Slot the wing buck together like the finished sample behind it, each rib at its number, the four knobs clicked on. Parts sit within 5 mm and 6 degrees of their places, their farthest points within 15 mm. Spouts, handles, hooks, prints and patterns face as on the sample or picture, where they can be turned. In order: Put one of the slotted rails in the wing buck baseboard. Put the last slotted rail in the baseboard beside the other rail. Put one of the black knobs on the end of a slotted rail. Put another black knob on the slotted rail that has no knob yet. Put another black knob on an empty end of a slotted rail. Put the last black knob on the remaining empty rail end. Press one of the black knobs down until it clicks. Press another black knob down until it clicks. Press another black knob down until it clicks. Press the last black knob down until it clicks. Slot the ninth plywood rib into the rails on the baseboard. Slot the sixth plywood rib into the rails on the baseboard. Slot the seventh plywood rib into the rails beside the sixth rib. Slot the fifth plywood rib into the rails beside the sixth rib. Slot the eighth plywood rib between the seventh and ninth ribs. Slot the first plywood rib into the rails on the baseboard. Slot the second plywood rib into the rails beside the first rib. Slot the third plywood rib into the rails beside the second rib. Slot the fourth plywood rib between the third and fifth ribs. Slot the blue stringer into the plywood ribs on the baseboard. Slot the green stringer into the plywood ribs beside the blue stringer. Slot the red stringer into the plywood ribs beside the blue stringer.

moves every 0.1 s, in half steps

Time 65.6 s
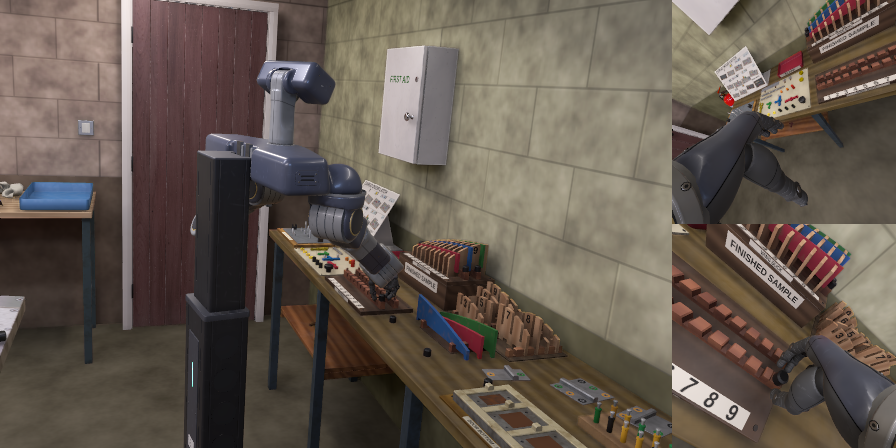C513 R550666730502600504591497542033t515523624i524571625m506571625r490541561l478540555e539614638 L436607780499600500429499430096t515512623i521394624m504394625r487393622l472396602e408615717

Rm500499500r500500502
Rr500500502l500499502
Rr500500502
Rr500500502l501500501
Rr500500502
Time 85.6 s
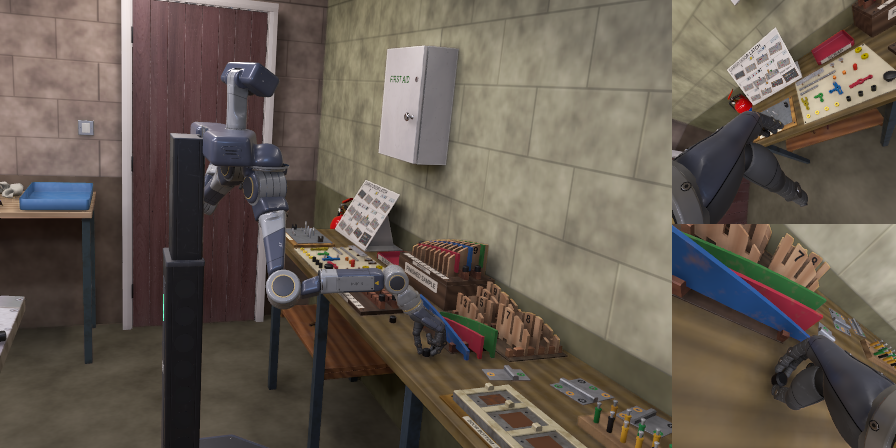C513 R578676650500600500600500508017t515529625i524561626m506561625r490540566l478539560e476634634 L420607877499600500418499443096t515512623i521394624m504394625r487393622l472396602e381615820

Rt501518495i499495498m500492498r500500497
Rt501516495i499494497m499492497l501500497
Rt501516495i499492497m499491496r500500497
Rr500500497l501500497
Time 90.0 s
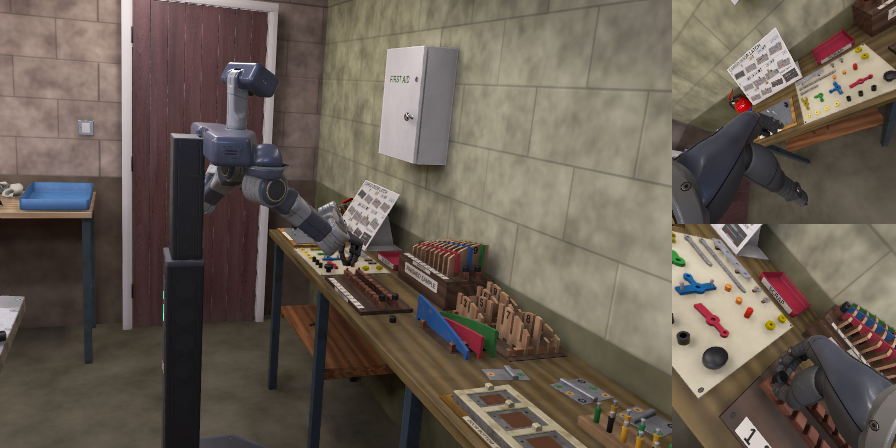C513 R522661810502600503577497564013t515532624i524560625m506560625r490543556l478542551e504615712 L420607878499600500418499443096t515512623i521394624m504394625r487393622l472396602e381615820

hold
hold
hold
R498502496503500502500
R498506493505500504500
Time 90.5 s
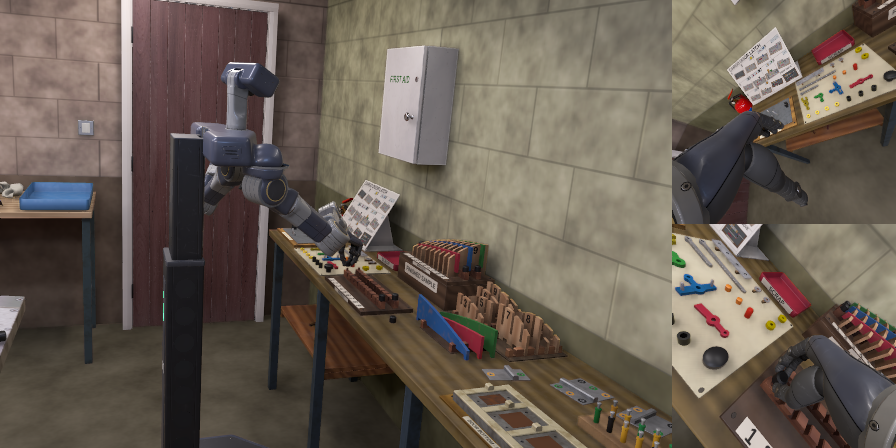C513 R522662809501600504577497564013t515532624i524560625m506560625r490543556l478542551e504615711 L420607878499600500418499443096t515512623i521394624m504394625r487393622l472396602e381615820

R498510493505500504500
R498512496
R500512497
R500512497
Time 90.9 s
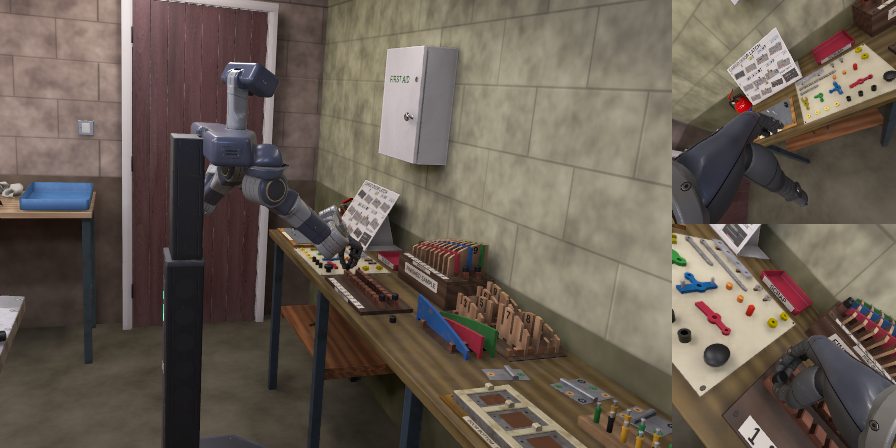C513 R522665809500600506577497564013t515532624i524560625m506560625r490543556l478542551e504617709 L420607878499600500418499443096t515512623i521394624m504394625r487393622l472396602e381615820

R498508496
hold
hold
R500498497
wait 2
Rt500509498i499495499m500496499
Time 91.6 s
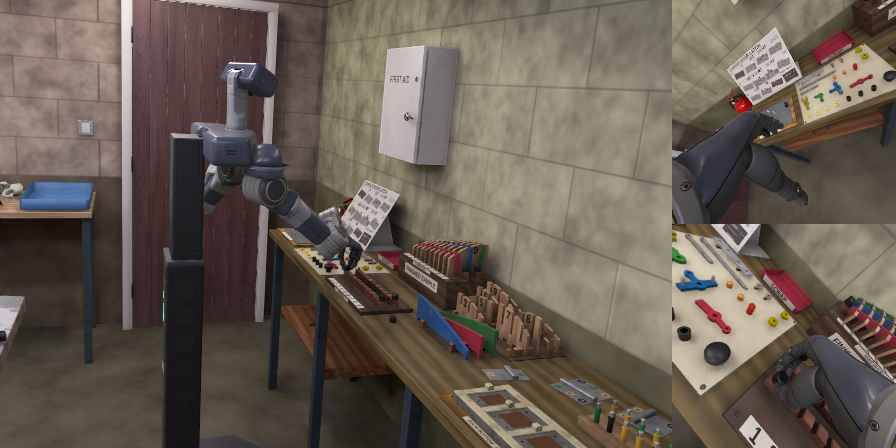C513 R522666809500600506577497564013t515532624i524560625m506560625r490543556l478542551e503617709 L420607878499600500418499443096t515512623i521394624m504394625r487393622l472396602e381615820

Rt500501500i500500501m500499500
Rt500499500i500502500m500501500
Rt500498499i500503499m500503499
Rt500497499i500504499m500504499
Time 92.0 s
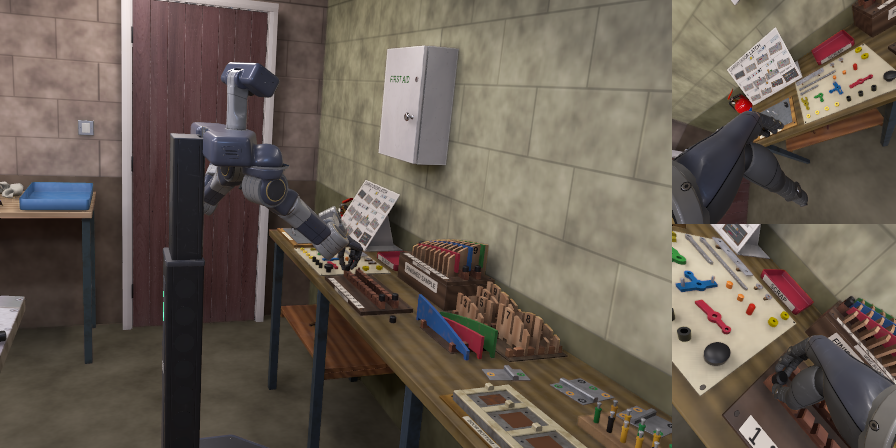C513 R522666809500600506577497564018t515530624i524563625m506562625r490543556l478542551e503617709 L420607878499600500418499443096t515512623i521394624m504394625r487393622l472396602e381615820

Rt500493500i500508500m500509500r500499502l500499501
Rm500507500r500496504l500500503
Ri500504500r500499505l500499503
Rt500499500m500501500r500499503l501498506
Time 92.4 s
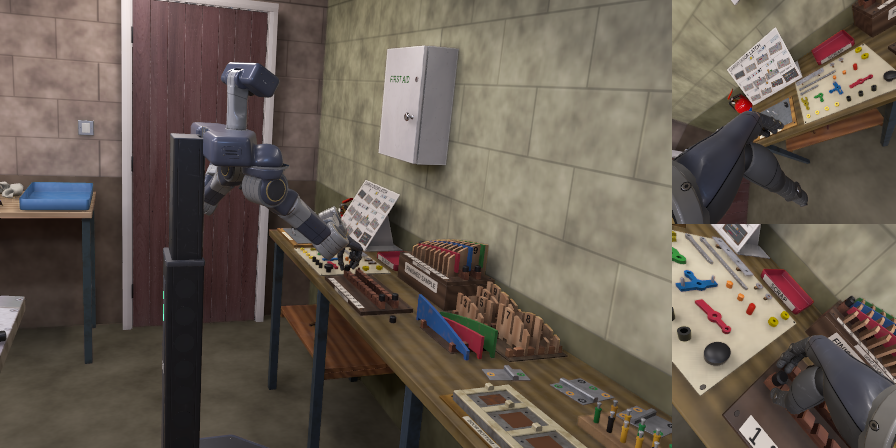C513 R522666809500600506577497564032t515523624i524570625m506570625r490540559l478541553e503617709 L420607878499600500418499443096t515512623i521394624m504394625r487393622l472396602e381615820

Rr500501505
Rl500500503
Rl500500502
Rr500500502
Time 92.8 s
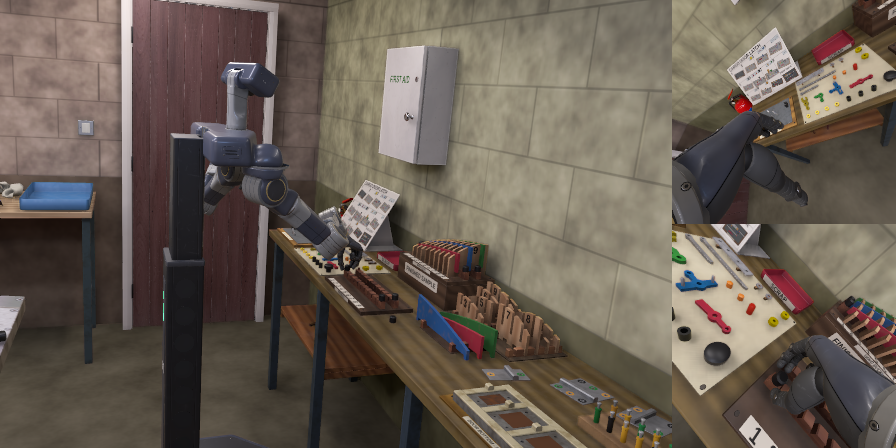C513 R522666809500600506577497564032t515523624i524570625m506570625r490541565l478539559e503617709 L420607878499600500418499443096t515512623i521394624m504394625r487393622l472396602e381615820

hold
Rr500499501
R500488497r500499501l501500501
R498468496
R506460475500502500500
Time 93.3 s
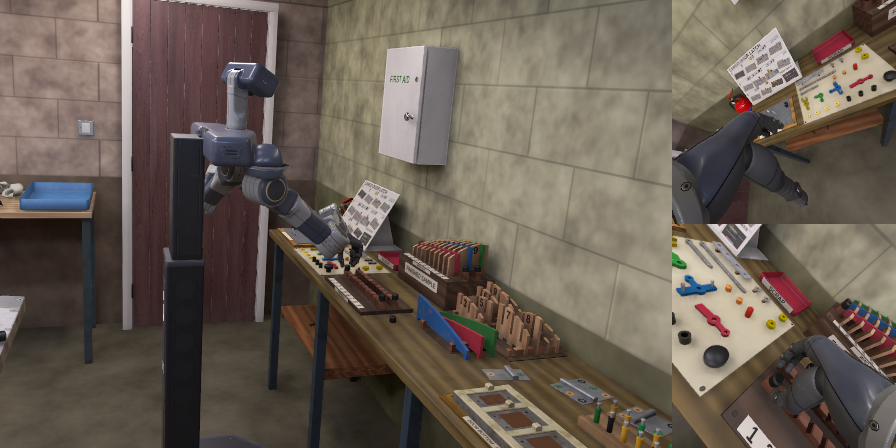C513 R522661808500600506577496564032t515523624i524570625m506570625r490540566l479539560e504617709 L420607878499600500418499443096t515512623i521394624m504394625r487393622l472396602e381615820

R521472438500506500500
R531488408499508502500e521524428
R534496398497506500500e517526420
R535498399497506500500e507528420
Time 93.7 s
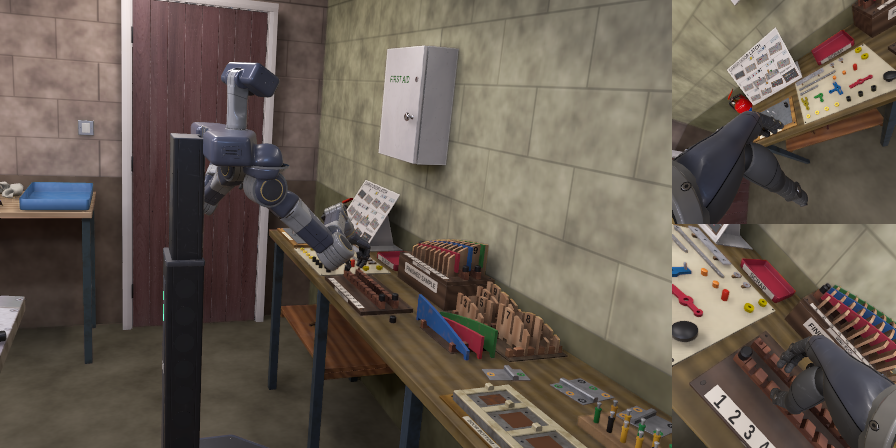C513 R529659789500600505580497559032t515523624i524570625m506570625r490540566l479539560e508622695 L420607877499600500418499443096t515512623i521394624m504394625r487393622l472396602e381615820

R534500401497508500500e499528422
R533500402498508499500e493526422
R533500402497508500500
R535498399497508500500
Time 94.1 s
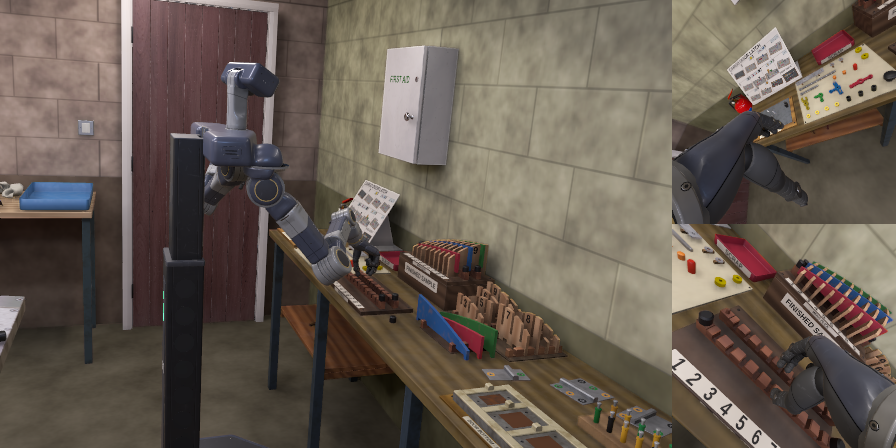C513 R537659768500600504584498554032t515523624i524570625m506570625r490540566l479539560e506628677 L420607878499600500418499443096t515512623i521394624m504394625r487393622l472396602e381615820

R535498399497506500500
R534500401497506500500e473518432
R534500401497508500500e471514436
R534500401497508500500e467514440
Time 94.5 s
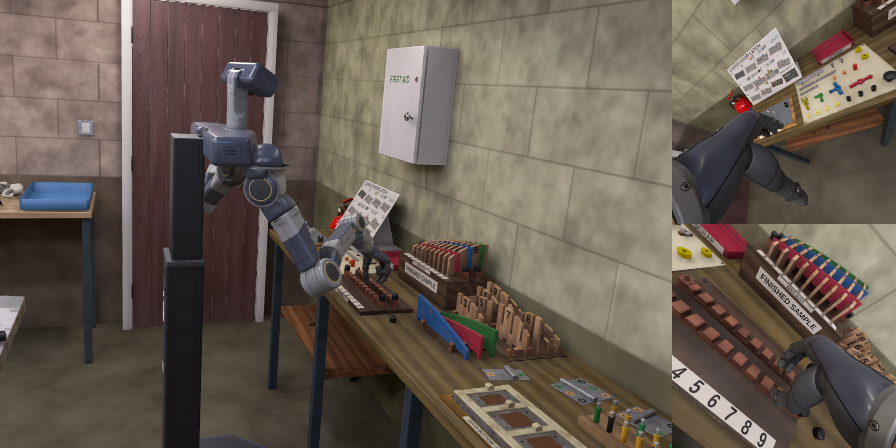C513 R545659746500600503587498550032t515523624i524570625m506570625r490540566l479539560e499633662 L420607878499600500418499443096t515512623i521394624m504394625r487393622l472396602e381615820

R534500401497508500500e463512445
R533500400497508500500e463510450
R534498401499508502500e465508454
R535502404499508502500e465506459
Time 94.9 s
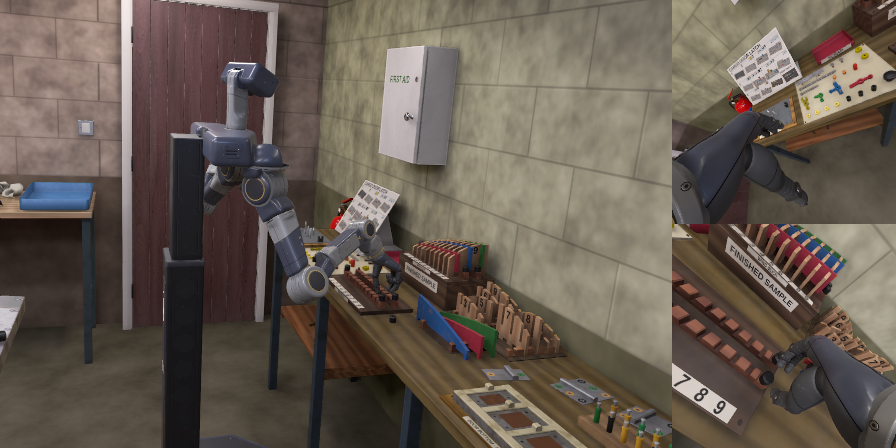C513 R552659724500600502590499544032t515523624i524570625m506570625r490540566l479539560e491635650 L420607878499600500418499443096t515512623i521394624m504394625r487393622l472396602e381615820

R531508408497506500500e466504465
R523522425497504500500e466506475
R515538449498504499500e467512488
R510544470e471512498
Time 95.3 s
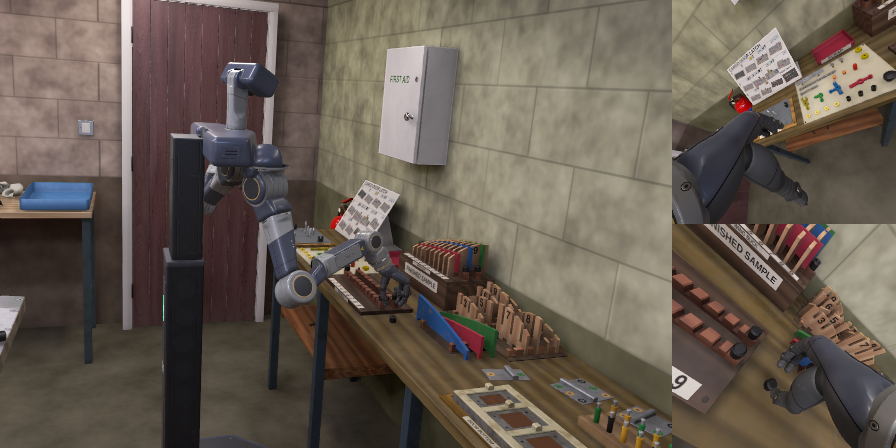C513 R557665710500600500591500541032t515523624i524570625m506570625r490540566l479539560e483637645 L420607877499600500418499443096t515512623i521394624m504394625r487393622l472396602e381615820

R505536486500502500500
R501522496
R498510499
hold
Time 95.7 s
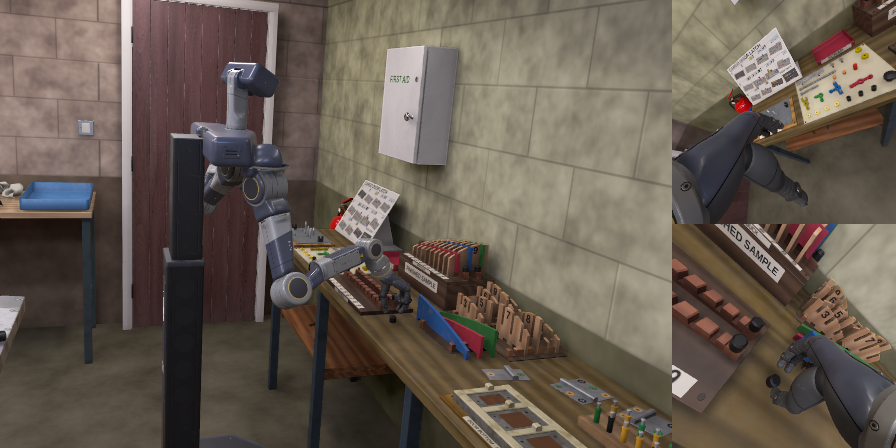C513 R558669710500600500591500541032t515523624i524570625m506570625r490540566l479539560e480639645 L420607878499600500418499443096t515512623i521394624m504394625r487393622l472396602e381615820

hold
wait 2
R500512497
R501526496
R501530496
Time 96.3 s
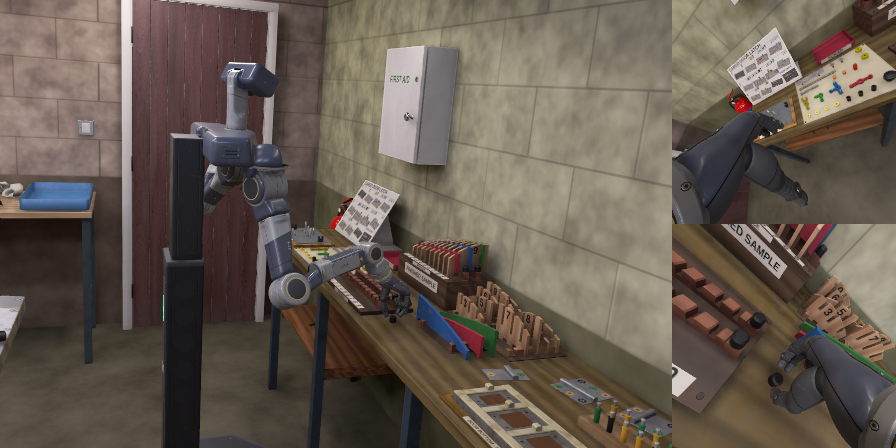C513 R558673709500600500591500541032t515523624i524570625m506570625r490540566l479539560e479639646 L420607878499600500418499443096t515512623i521394624m504394625r487393622l472396602e381615820

R500526497
R497514498
hold
hold
R500500497t500503500i500496500m500496500
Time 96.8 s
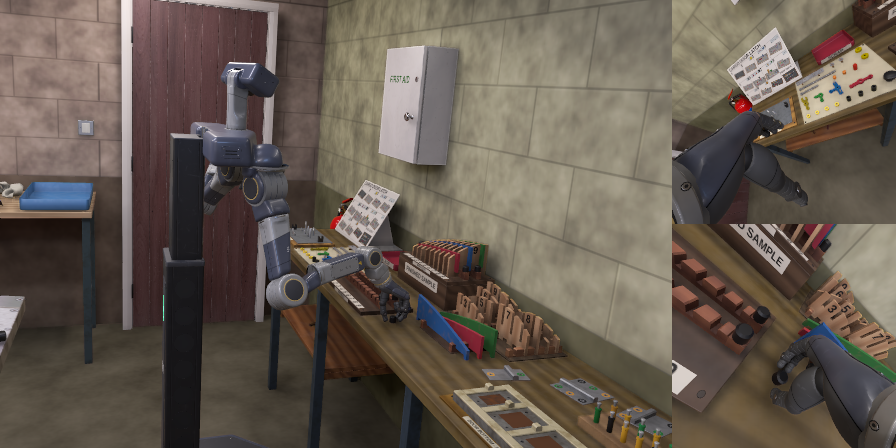C513 R558676709500600500591500541032t515523624i524570625m506570625r490540566l479539560e477640647 L420607878499600500418499443096t515512623i521394624m504394625r487393622l472396602e381615820

Rt500504500m500495500
Rt500504500i500496500m500495500
Rt500504500i500495500m500495500
Rt500503500m500495500
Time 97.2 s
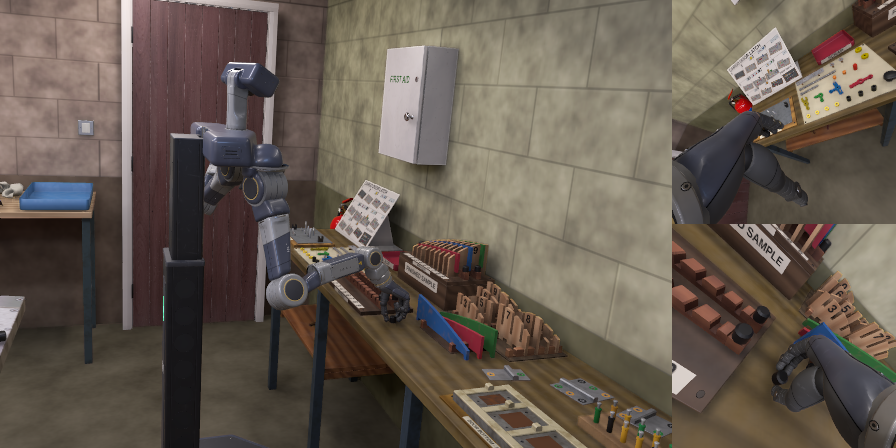C513 R558676709500600500591500541022t515528624i524565625m506565625r490540566l479539560e477640647 L420607878499600500418499443096t515512623i521394624m504394625r487393622l472396602e381615820

Rt500503500i500495500m500495500
Rt500503500i500495500m500495500
Rt500499500i500495500m500497500
Rt500504499i499499499m500498499
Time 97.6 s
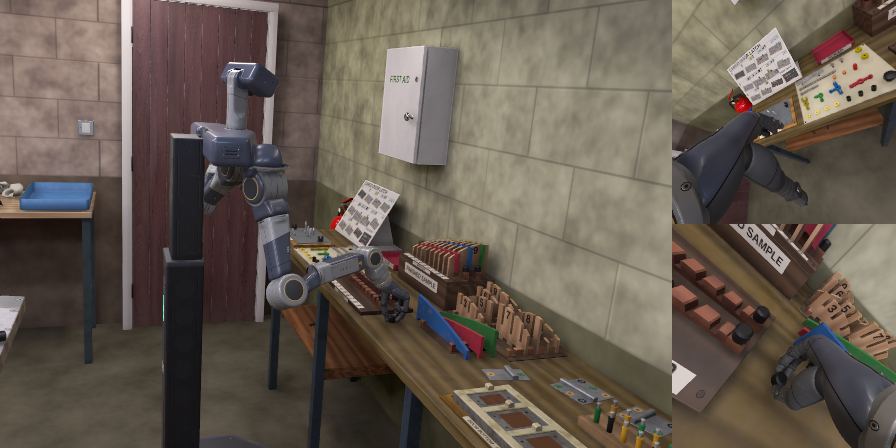C513 R558676709500600500591500541017t515528625i524560626m506560626r490540566l479539560e477640647 L420607878499600500418499443096t515512623i521394624m504394625r487393622l472396602e381615820

Rt501511497i499497499m500496498r500500498l500500498
Rt502518495i499495498m500494497r500500497
Rt501517495i499493498l501500497
Rt501517495i498491497m499492496r500500497
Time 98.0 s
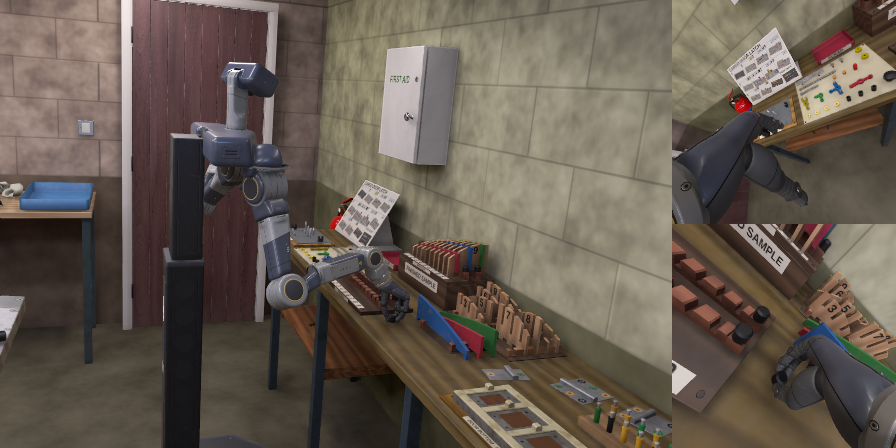C513 R558676709500600500591500541014t516531624i524561625m507560625r490540563l479539558e477640647 L420607878499600500418499443096t515512623i521394624m504394625r487393622l472396602e381615820

Rt501516495r500500497l501500498
Rl500500498
Rm500492497r500500497l500500498
hold
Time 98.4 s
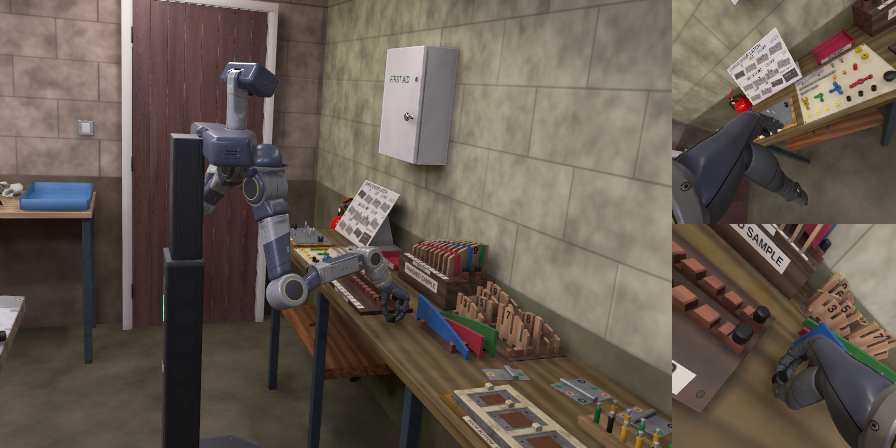C513 R558676709500600500591500541014t515531624i523561625m506559625r490540560l479540555e477640647 L420607878499600500418499443096t515512623i521394624m504394625r487393622l472396602e381615820

R498494499r500501497l500501498
R498476499
R499454502
R495432516500498500500r500501498l500501498e543480489
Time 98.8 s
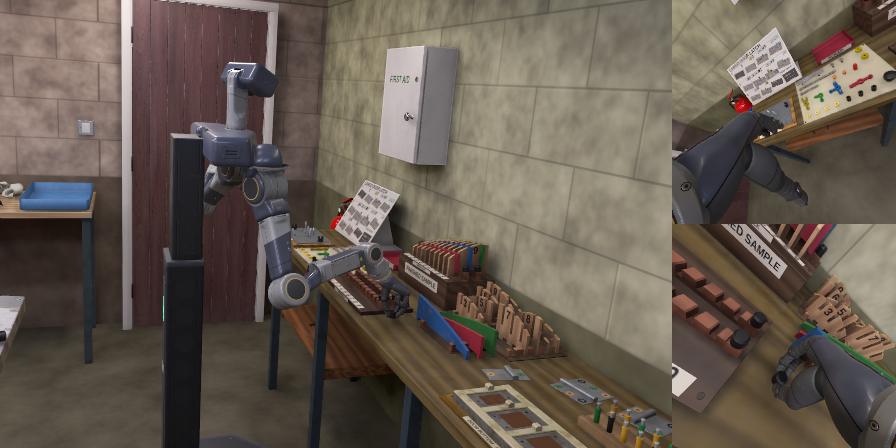C513 R558671710500600500591500541014t515531624i523561625m506559625r490541558l479541553e479639646 L420607878499600500418499443096t515512623i521394624m504394625r487393622l472396602e381615820

R490420537500496500500e558474496
R485436564501494498500e561476515
R477464588503494500500t501516495r499501499e559482531
R474482598502494501500e553484542
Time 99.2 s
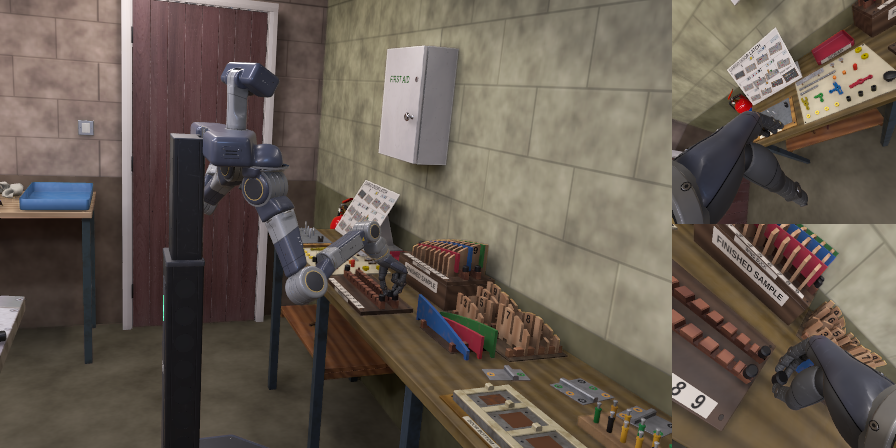C513 R555658723500600501590499544014t515531624i523561625m506559625r490542556l478541551e492634649 L420607877499600500418499443096t515512623i521394624m504394625r487393622l472396602e381615820

R475492601503492500500e549484551
R473494602503492500500e547484555
R472496601503492500500e545484561
R475494601503492500500e539480564
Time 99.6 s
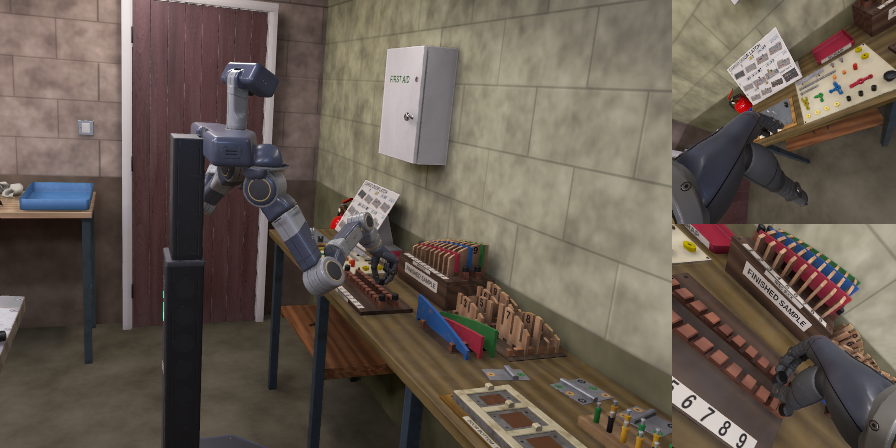C513 R549656746500600502587499549014t515531624i523561625m506559625r490542556l478541551e502631661 L420607878499600500418499443096t515512623i521394624m504394625r487393622l472396602e381615820

R475496601503492500500e534478568
R475496601504492498500e532476571
R473496600504492498500e527474575
R473494600504492501500e520470577
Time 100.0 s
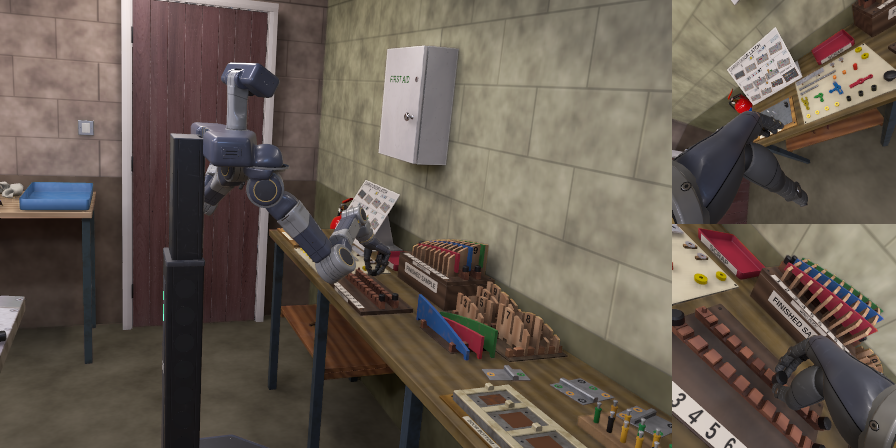C513 R544656769500600504584498554014t515531624i523561625m506559625r490542556l478541551e509625677 L420607878499600500418499443096t515512623i521394624m504394625r487393622l472396602e381615820

R475494601504492501500e513468582
R475494601503492500500e507468585
R473494600503492500500e501466586
R473494600503492500500e492464584
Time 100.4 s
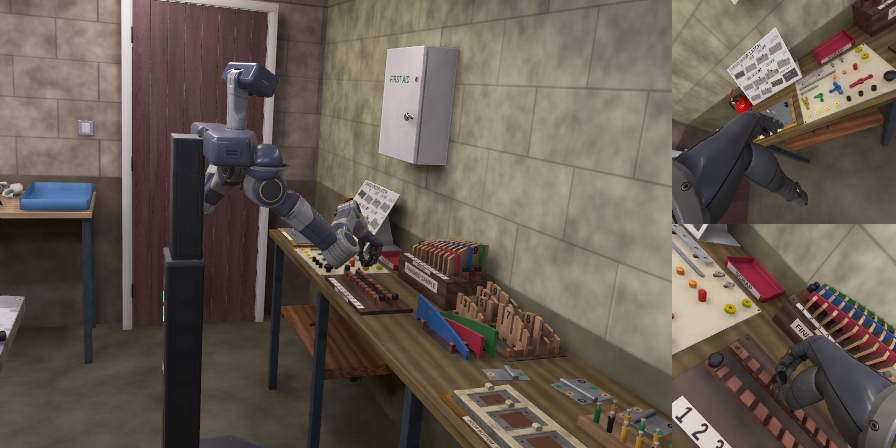C513 R538655793499600505580498560014t515531624i523561625m506559625r490542556l478541551e511618696 L420607878499600500418499443096t515512623i521394624m504394625r487393622l472396602e381615820

R475496596506494499500e485462584
R479510582504494498500
R486524559503494500500
R492530531
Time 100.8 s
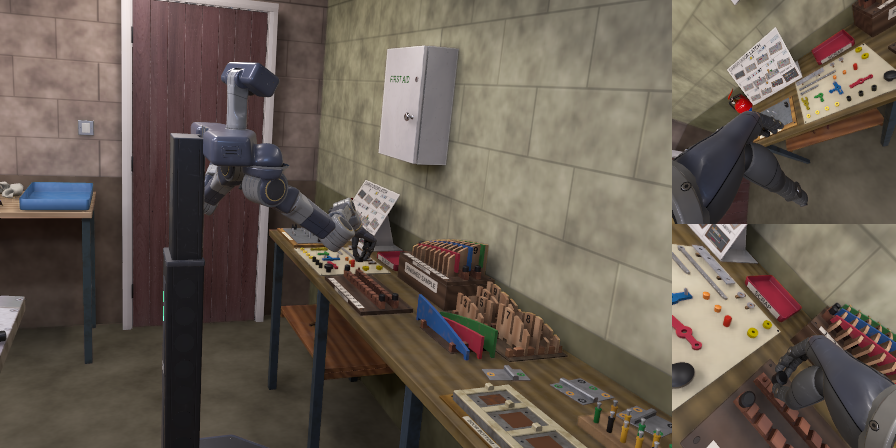C513 R533657811499600507577497563014t515531624i523561625m506559625r490542556l478541551e507611711 L420607878499600500418499443096t515512623i521394624m504394625r487393622l472396602e381615820

R497528508
R500516497
hold
hold
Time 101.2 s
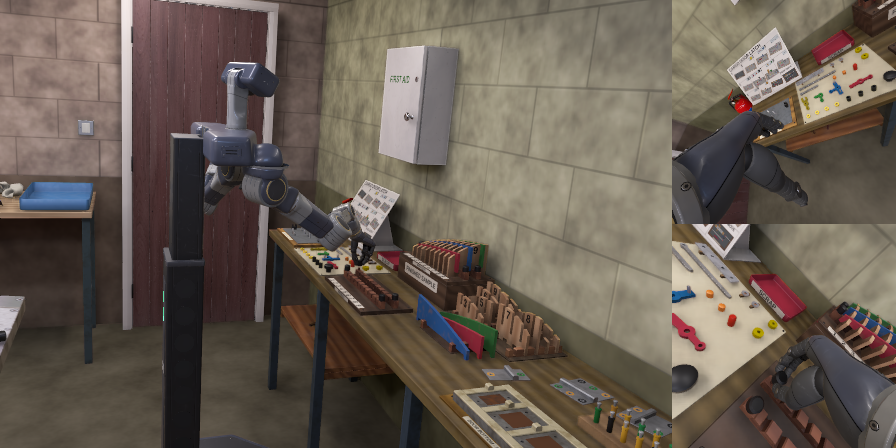C513 R533661813499600508577496563014t515531624i523561625m506559625r490542556l478541551e505612713 L420607877499600500418499443096t515512623i521394624m504394625r487393622l472396602e381615820

hold
hold
R500504497503500500500
R500510497
